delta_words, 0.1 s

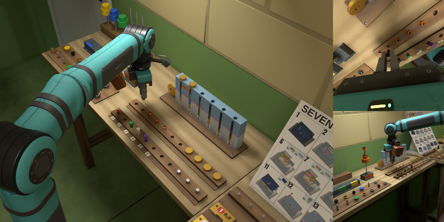R -93 799 912, 0 100 0, 26 0 -97, 10. Camera 885, -1 70 72, 100 1 0

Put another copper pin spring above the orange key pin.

R right 29 up 52 near 6 tipaway 0 close 3
